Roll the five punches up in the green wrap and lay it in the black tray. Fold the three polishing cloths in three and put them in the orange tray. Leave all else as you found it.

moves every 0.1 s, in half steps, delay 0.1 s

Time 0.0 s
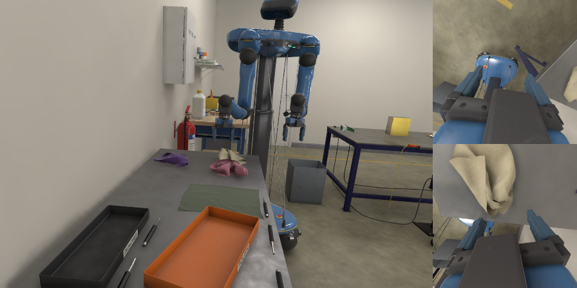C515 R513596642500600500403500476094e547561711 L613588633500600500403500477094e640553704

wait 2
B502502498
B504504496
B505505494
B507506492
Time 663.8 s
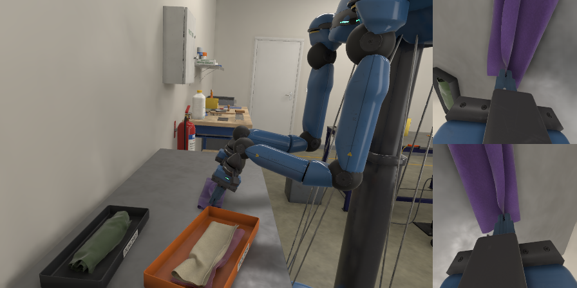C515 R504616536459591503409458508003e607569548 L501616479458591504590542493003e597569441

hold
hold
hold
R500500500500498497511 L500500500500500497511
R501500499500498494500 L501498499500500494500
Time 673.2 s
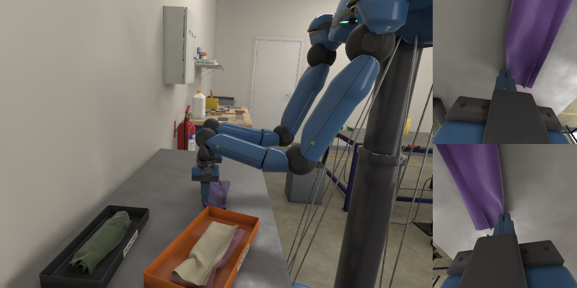C515 R498614534504600499400504508003e575563544 L494614482504600500600496492003e566562453

R514462500500500508500 L514462500502500510500
R516460498502500510500 L516460498500500511500
R516460498502500513500 L516460498500500514500
R514468500500500511500 L516468498500500511500
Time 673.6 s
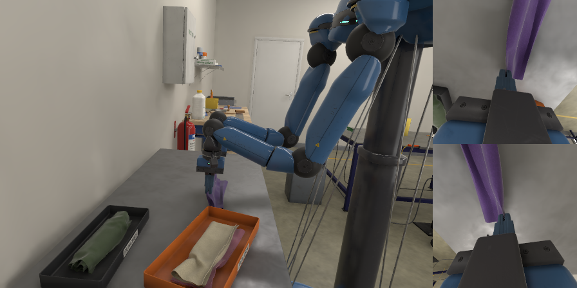C515 R501606534496600500400496508003e581565544 L497606482497600501600503492002e571564451

R508476500500500508500 L511478500500500508500
R506488500 L503488500
hold
hold
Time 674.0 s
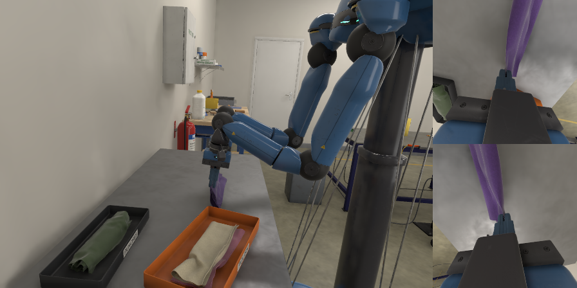C515 R504600534490599500401490508003e585566545 L499600481490599501599510492002e575565450

hold
hold
hold
hold
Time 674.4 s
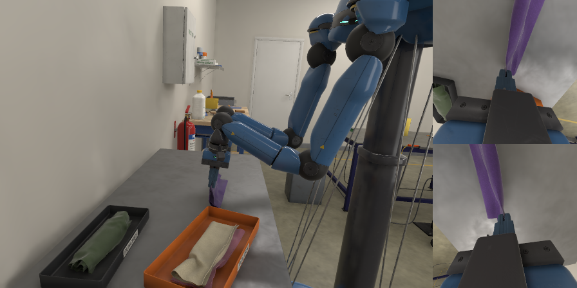C515 R504600534490600500401490508003e585566545 L499600481490600501599510492002e575565450

hold
hold
hold
R494504500 L496504501500502500500
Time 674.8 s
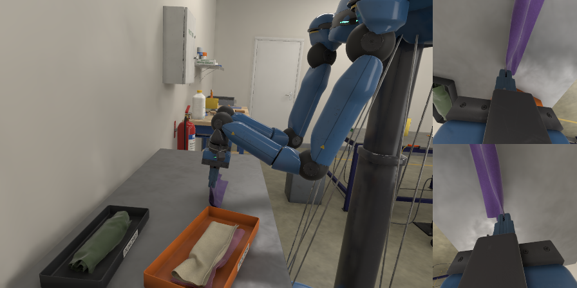C515 R504600534490600500401490508003e585566545 L499600481490600501599510492002e575565450

R489506500500502497500 L490506502500502497500
R483510500500504494500 L482510502500502494500
R477516500500504494500 L475516503500504494500
R476520502500504494500 L473520502500504494500
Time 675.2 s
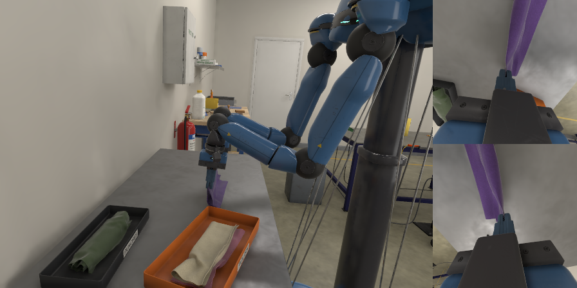C515 R501602534493600500401493510003e582565544 L496602482493600501599507490002e572564451

R477518503500504494500 L476518502500504494500
R480516500500502494500 L479516502499502496500
R483516500500502494500 L482516502499502496500
R486516500 L484516502500502497500
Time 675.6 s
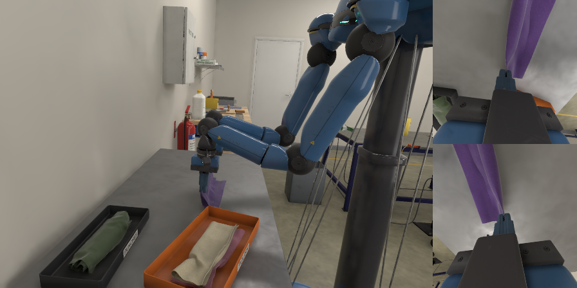C515 R495607534498600500401498512003e574563544 L490607482498600500599502487002e565562453

R487518502500502497500 L484518502500502497500
R489520500 L487520502
R492522500 L490520502
R500524500500500503500 L494524500500500503500
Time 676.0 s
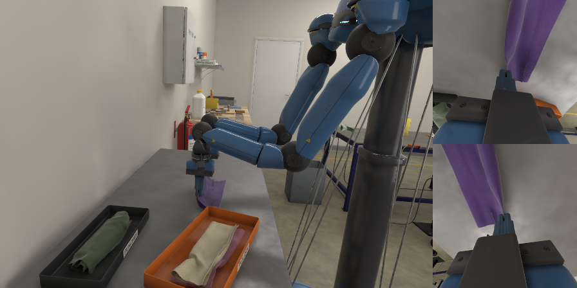C515 R493611534500600500401500513003e572562544 L488612483500600500599500487002e562560454

R503526500500500508500 L497526500502500507500
R506524500502500510500 L500524500502502510500
R506518500500500508500 L500518500502502510500
R504510499500500506500
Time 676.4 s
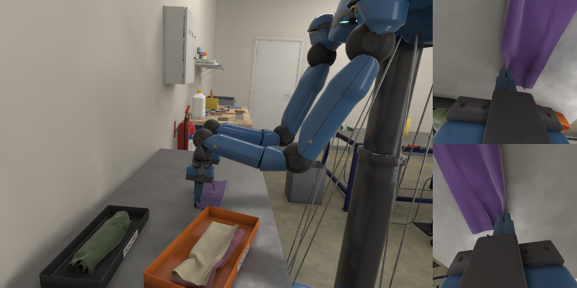C515 R494617534494600501401494513003e576563544 L487617483494600501599506486002e565562453

L501504499
hold
hold
L500500500
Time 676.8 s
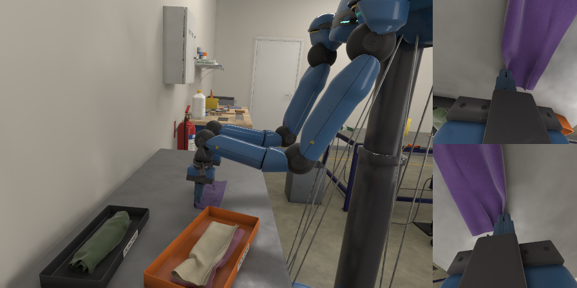C515 R494617534493600501401493513003e577564544 L487617483493600501599507486002e565562453

L500500500
R501502501
hold
L500500500
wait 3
R500502500500500500520 L500502500500500500520
L500504500
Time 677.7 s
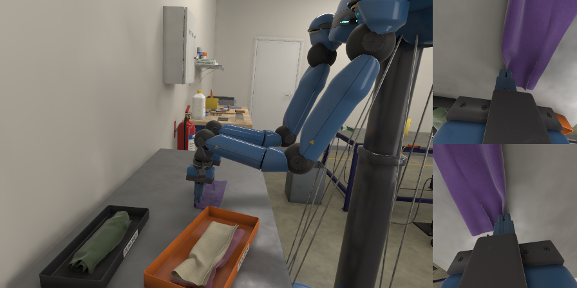C515 R494617534493600501401492513003e577564544 L487616483493600501599507486002e565562453

R501504501 L500504500499498501500
R501502501500500497500 L501504499
hold
R500496500 L500498500
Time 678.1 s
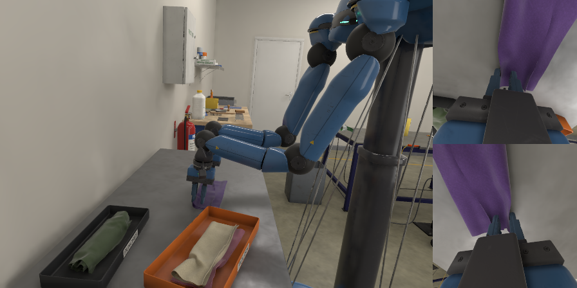C515 R494617535494600501401494513023e577564544 L487617483493600501599507487022e565562453

R503490500500500503500 L501490499500498503500
R504482501502500507500 L504482499500498506500
R506478503502498510500 L508478497502498507500
R509476503500496511500 L513478496502498510500
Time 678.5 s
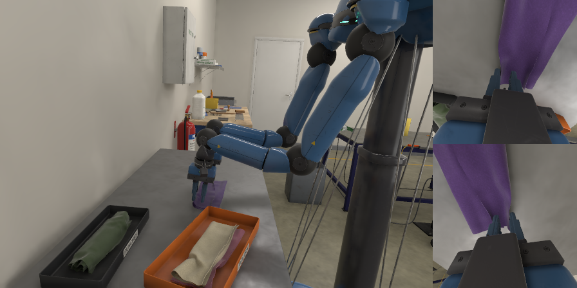C515 R494615535490600502401490513023e578564544 L487615482490599501599510488022e567563453

R511484503500496508500 L521486493502498510500
R518494504502498507500 L528494494500496508500
R523498502500498508500 L534498491500496508500
R526498502500496508500 L537498491502496507500
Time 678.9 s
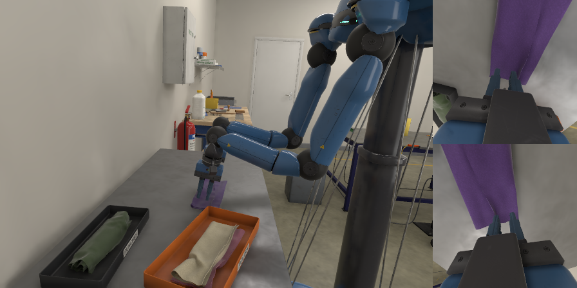C515 R498612535484599502402484511023e584566545 L493612481483599501598517490022e574565450

R523498502 L532498492500498506500
R518500501500498503500 L524498495500498503500
L511500497
L501500499500500500500
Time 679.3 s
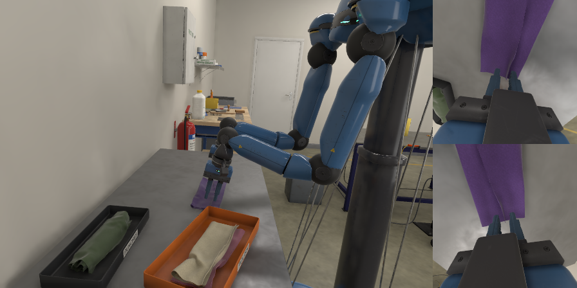C515 R502612536480598501402480509023e592567546 L499612479479598502598521492022e583567447

L500502500
hold
hold
hold
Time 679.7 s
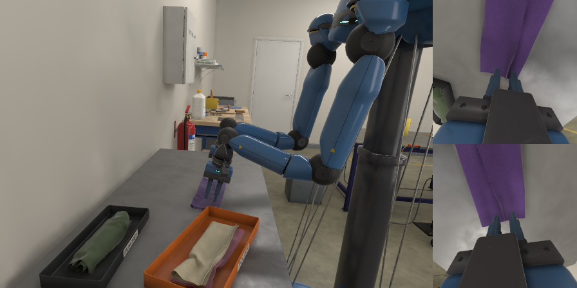C515 R502612536480598501402480509023e592567546 L499612479479598501598521492022e583567447

R500502500501500493493 L501504499500500492493
R499508499501500484500 L501508499500500483500
R497512500498500479500 L500510497498500479500
R497514500498500476500 L501512496498500476500
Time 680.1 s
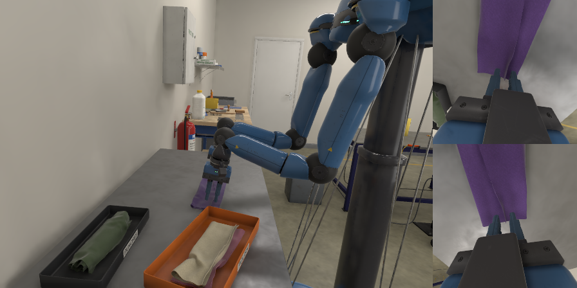C515 R502613536487599502401487508023e589567546 L499613479487599501599513492016e580567448

R497512500498500479500 L501512499498500479500
R500512500498500484500 L501512501498500484500
R503514500500500489500 L503514500500500489500
R503514500498500490500 L501512499500500492500
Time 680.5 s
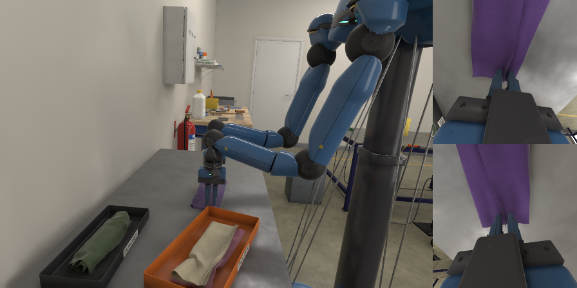C515 R502617536503600500400503509016e579564545 L499617479503600500600497492015e572564450

R500510500498500493500 L500510500500500492500
R500506500500500494500 L499508501500500494500
R500504500
hold
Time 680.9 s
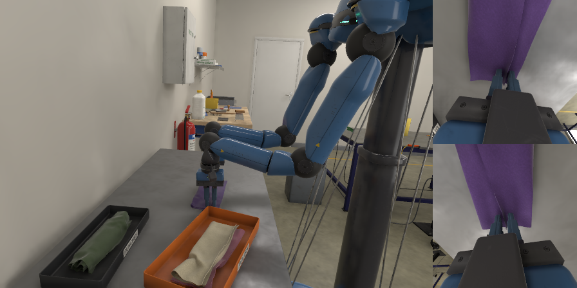C515 R502618536507600500401507508016e577564545 L499618479507600500599493492015e570564451

hold
R500498500500500500485 L501498499500500500492
L501500499500500500492
R500500500 L500500500500500500492
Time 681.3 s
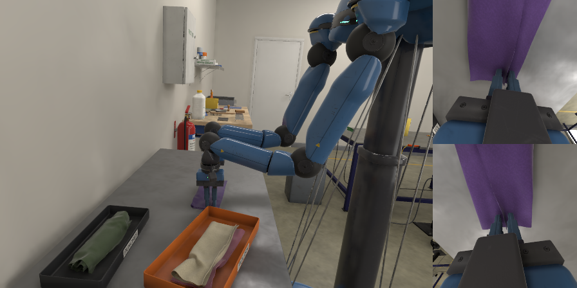C515 R502618536507600500401507508016e577564545 L499618479507600500599493492015e570564451

hold
L500500500500500500495
hold
hold
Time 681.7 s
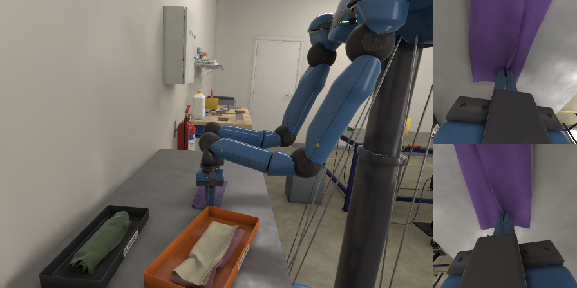C515 R501618536507600500401507508002e577564545 L499618479507600500599493492004e570564451

L500498500500500500495
hold
hold
hold
hold
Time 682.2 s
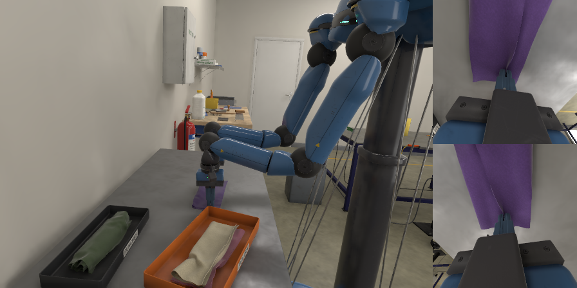C515 R501618536507600500401507508002e577564545 L499618479507600500599493492002e570564451

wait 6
R500492500500500503500 L499492501
R497482500 L494482500500502503500
R494472500500500506500 L490472502500502506500
R492464500500502508500 L487466502500502506500
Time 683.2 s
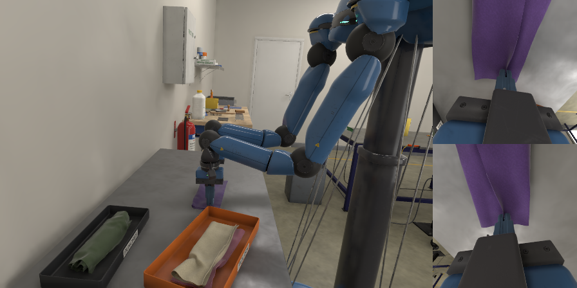C515 R501616536506600500401506508002e577564545 L498616479505600500599495491002e570564451

R492462500500502508500 L483462503499502507500
R492464500502502507500 L482462502500502508500
R492466500500502508500 L482466502502502510500
R492468500502502510500 L482470502502502510500
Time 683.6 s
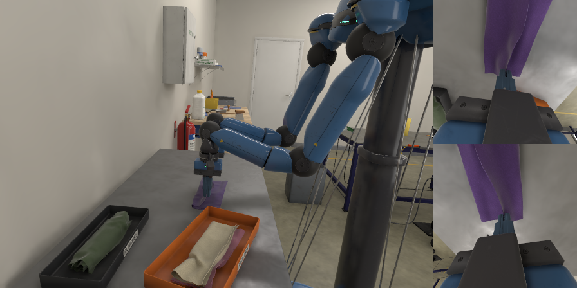C515 R499607536498600500401498510002e578564545 L494607479499600500599501490002e568563452

R494470500502504510500 L479470502502504510500
R494472500500504511500 L479470502500506511500
R494474500500504511500 L482474502500504511500
R494476500502504510500 L483476503502504510500
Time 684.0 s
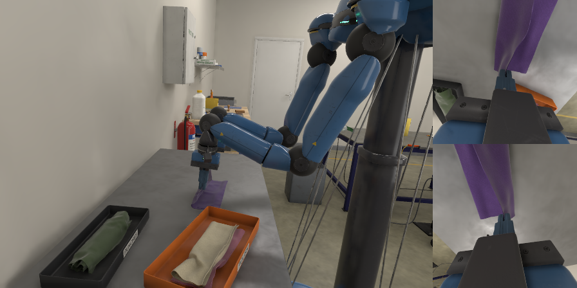C515 R497601536490600501401490513002e579564545 L490601480491600501599509487002e567563452

R496482501502504510500 L486482503502504510500
R497490500 L490488502
R499494499
L499498499
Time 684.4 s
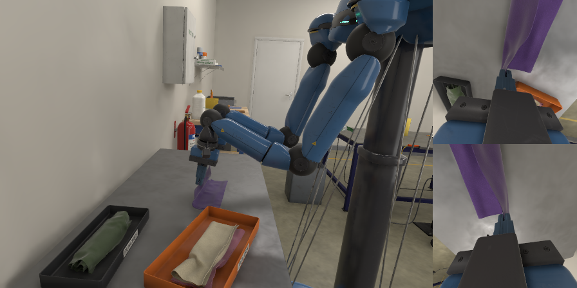C515 R497598536486599502402486514002e580565545 L488598480487599502598513485002e567563452

hold
L500500500
R501500501
R503500500500502503500 L503500500500500503500
R508502500501502504500 L508502500501500504500
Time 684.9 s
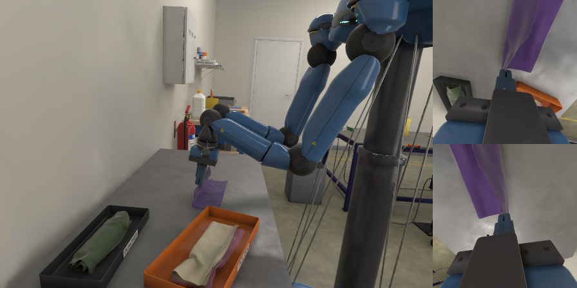C515 R497598536486599502402486514002e580565545 L487598480487599502598513485002e567563452

R516506498502500507500 L516506498502502507500
R524510498500500511500 L523510497503502511500
R530512498502502513500 L525512497503500514500
R530514498503502514500 L527512495503500514500
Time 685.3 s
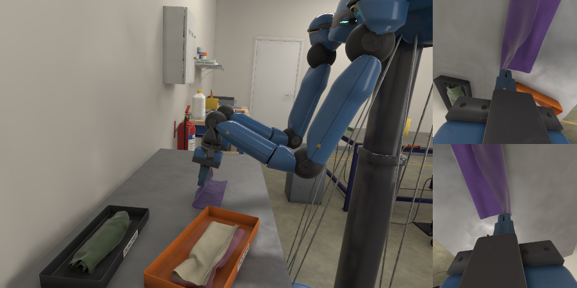C515 R501600536480598503403480515002e589567545 L491600480480598503597520485002e575566449

R524514498503502511500 L525512497502502513500
R520514500502502510500 L521514498502502510500
R517514500500500508500 L517514497502500507500
R516514498502500507500 L516514498502500507500
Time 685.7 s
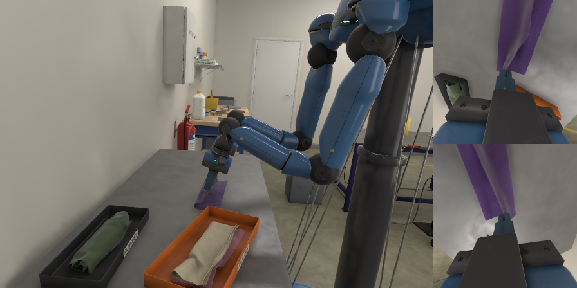C515 R505602535473596505405472516002e597568546 L496602479473596505595528484002e583567447

R516514498502500507500 L516514498500502508500
R516514498502500507500 L514516497502502507500
R514514500500502506500 L514516497500500506500
R513516498 L513516498
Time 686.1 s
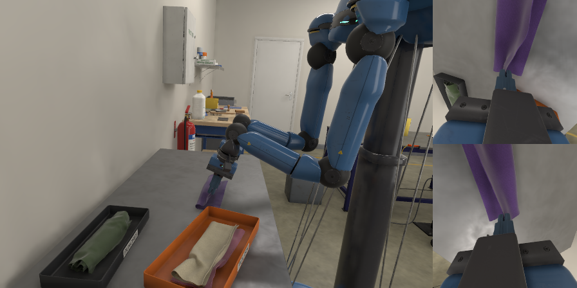C515 R509606535468594506407467516002e604568548 L499606479468594506593533484002e589568444

R513520498500500503500 L511518500500500503500
R511526500 L513524498
R511526500 L513526498
R513528498 L513528498
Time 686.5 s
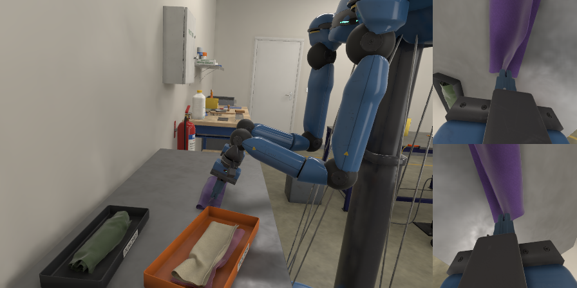C515 R512611535466594506408465516002e609568549 L502611478466594506592534484002e594568442

R510528498 L510528498
R507520498 L507522498
R506512500 L504514499
hold
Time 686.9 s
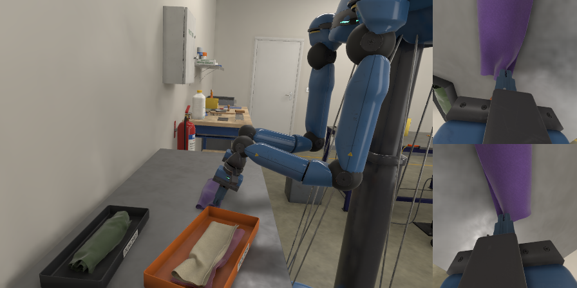C515 R514616534466594506408465516002e611568549 L504616478466594506592534484002e596569441

R500502500
hold
hold
R500498500500500497500 L500498500501500499500
R501498501498500490500 L503498500498500490500
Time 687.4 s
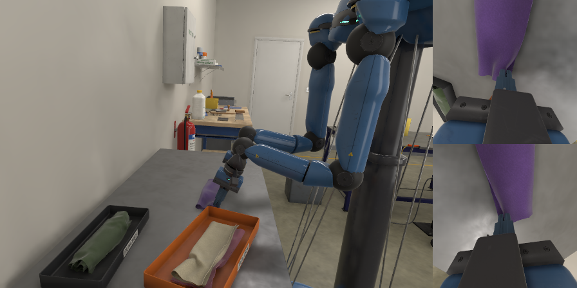C515 R514617534466594506408465516002e611568549 L504616478466594506592534484002e596569441

R503496500497500480500 L503496500497500480500
R501496499495500473500 L503496500495500473500
R501496499495500470530 L504496499495500470530
R501496499497500477500 L503496500497500477500
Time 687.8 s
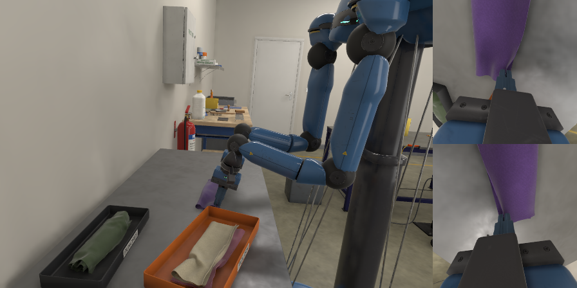C515 R514616534481598503403481517002e602568547 L505616478481598503597519483002e587568445

R500496500498500487500 L501498499498500487500
R501498501498500493500 L503498500498500493500
R503498500498500493500 L503498500498500493500
hold
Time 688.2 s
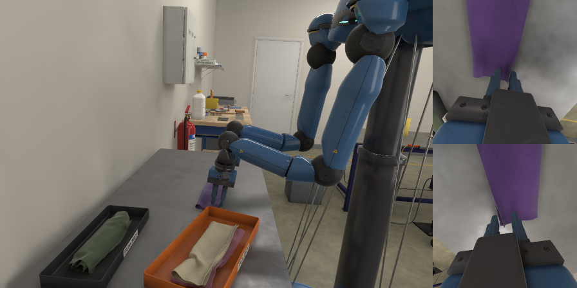C515 R514615534490599502402490517032e598568547 L505616477490599502598510483028e584567446

R500498500499500496500 L497498500500500497500
R500496500 L499496501499500496500
R500494500500500497500 L500494500
R501494499 L500494500
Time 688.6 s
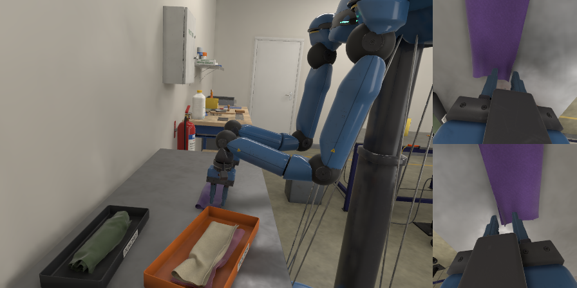C515 R514615534493600501402493517032e596568546 L505615478494600501598507483032e582567447

hold
hold
hold
R500508500 L503508500
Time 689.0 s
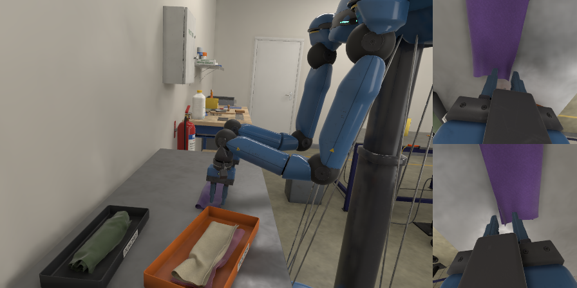C515 R515614534494600501402494517032e596568546 L505614478494600501598506483032e582567447

R500516500 L506516500
R500516500 L506516500
R500514500 L503514500
R500510500 L501510501
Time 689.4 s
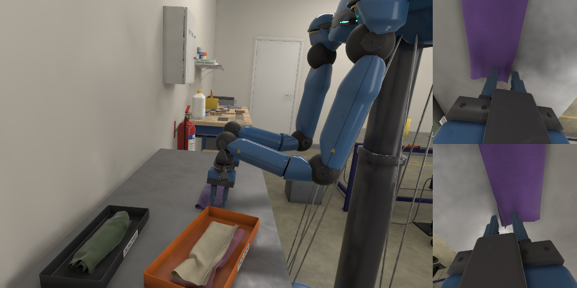C515 R514617534494600501402494517032e596568546 L506617478494600501598506483032e583567446

R501506501 L500508500
hold
R500502500
hold
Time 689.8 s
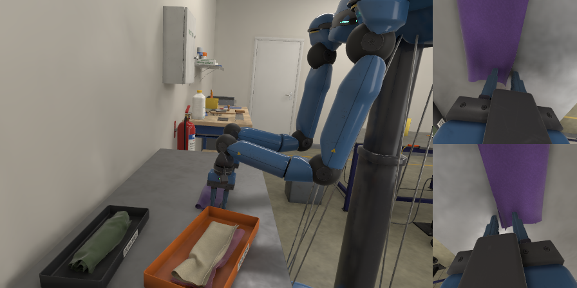C515 R515619534494600501402494517032e596568546 L506619478494600501598506483032e583567446

hold
hold
R501502499 L500502500
R500504500 L500506500
R500506500 L500506500
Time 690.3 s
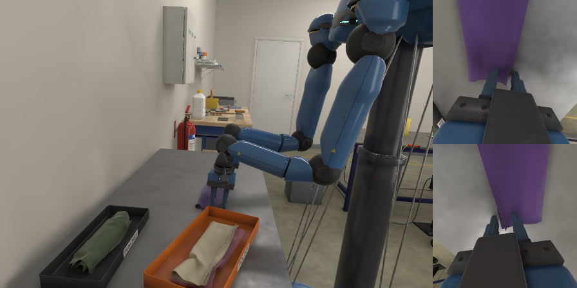C515 R515619534494600501402494517032e596568546 L506619478494600501598506483032e583567446

R500506500 L500506500
L500508500
R500506500500500500497 L500508500501500499497
R499506501 L499508501
